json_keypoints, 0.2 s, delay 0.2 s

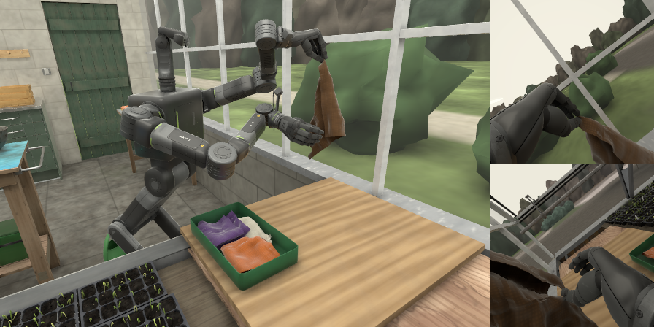R 604 33 1104, 92 27 -28, 29 -96 0, 42, tips 15 18 124, 21 75 125, 4 76 125, -12 76 122, -28 78 109. L 597 118 1351, 52 42 -74, -58 -47 -67, 0, tips 15 -34 124, 22 -48 125, 4 -46 125, -12 -47 122, -28 -49 109. Base. Camera 747 -994 1379, -36 86 -36, 93 37 -4
{"right": {"points": [493.3, 0.6, 1138.0, 594.8, 63.0, 1104.1, 612.5, 3.6, 1104.2], "thumb": [15.2, 18.5, 124.3], "index": [21.1, 75.3, 125.2], "middle": [3.8, 75.7, 125.2], "ring": [-12.4, 75.9, 121.9], "little": [-27.5, 78.4, 109.0]}, "left": {"points": [534.3, 68.1, 1440.7, 591.4, 113.3, 1344.8, 602.9, 122.6, 1358.2], "thumb": [15.2, -33.9, 124.0], "index": [21.8, -48.2, 124.9], "middle": [4.2, -46.2, 124.8], "ring": [-12.4, -46.9, 122.0], "little": [-27.6, -49.1, 109.4]}, "base": [0.0, 0.0, 0.000]}

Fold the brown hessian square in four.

{"right": {"points": [508.0, 11.5, 1139.5, 609.3, 74.5, 1105.8, 627.1, 14.7, 1105.3], "thumb": [15.5, 18.7, 124.1], "index": [21.1, 74.7, 125.0], "middle": [3.7, 75.6, 125.2], "ring": [-12.4, 75.7, 121.9], "little": [-27.5, 78.2, 109.0]}, "left": {"points": [534.2, 68.1, 1440.8, 591.3, 113.3, 1344.9, 602.9, 122.6, 1358.2], "thumb": [16.8, -50.2, 118.5], "index": [19.9, -38.2, 120.3], "middle": [4.5, -42.9, 123.1], "ring": [-12.4, -47.7, 122.0], "little": [-27.9, -49.6, 109.3]}, "base": [0.0, 0.1, 0.000]}
